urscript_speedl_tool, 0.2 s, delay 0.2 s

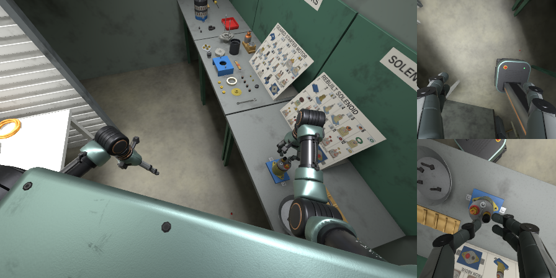R 352 702 325, 4 99 -10, -62 10 78, 18, tips 0 -18 146, 12 17 146, -12 17 147. L -288 681 255, 0 100 0, 97 0 -25, 126, tips 0 75 145, 12 -74 147, -12 -74 147. Base. Camera 1660, 0 86 50, 100 0 0

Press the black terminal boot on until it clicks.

speedl(in_tool([-0.003, 0.031, 0.005, 0.57, 0.03, 0.45]), a=5) # right
rq_move(218) # right
set_thumb([0.000, 0.000, 0.000]) # right
set_index([0.000, 0.000, 0.000]) # right
set_middle([0.000, 0.000, 0.000]) # right
speedl(in_tool([0.000, 0.000, 0.000, 0.00, 0.00, 0.00]), a=5) # left
rq_move(0) # left
set_thumb([0.000, 0.000, 0.000]) # left
set_index([0.000, 0.000, 0.000]) # left
set_middle([0.000, 0.000, 0.000]) # left
set_base([0.000, 0.000, 0.00])
